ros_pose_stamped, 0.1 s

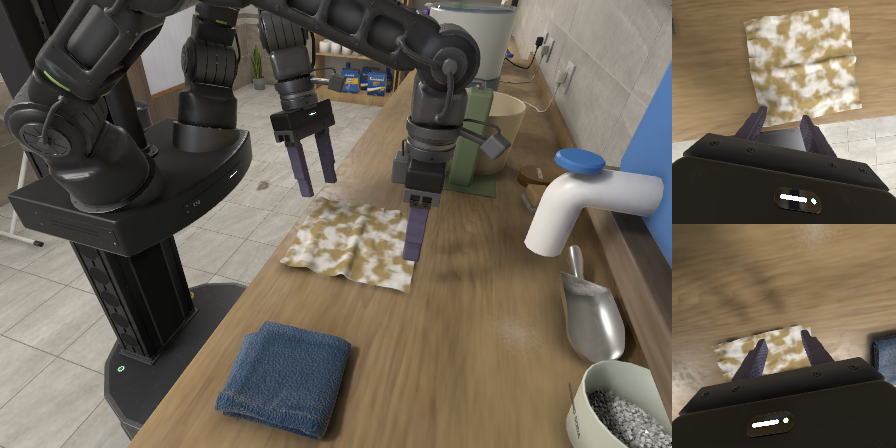R 620 -123 945, 0 0 -100, 7 -100 0, 58. L 421 -18 950, 26 -9 -96, -32 -95 0, 58. Camera 648 -600 1296, -25 78 -58, 95 32 2
right_pose: {position: {x: 0.6201, y: -0.1234, z: 0.9448}, orientation: {x: 0.999, y: 0.033, z: 0.000, w: 0.001}}
right_gripper: {position: 0.0578}
left_pose: {position: {x: 0.4213, y: -0.0182, z: 0.9495}, orientation: {x: 0.977, y: -0.163, z: 0.137, w: 0.021}}
left_gripper: {position: 0.0580}

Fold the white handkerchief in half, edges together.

right_pose: {position: {x: 0.6175, y: -0.0997, z: 0.9349}, orientation: {x: 0.999, y: 0.033, z: 0.000, w: 0.001}}
left_pose: {position: {x: 0.4237, y: -0.0496, z: 0.9389}, orientation: {x: 0.988, y: -0.069, z: 0.138, w: 0.008}}
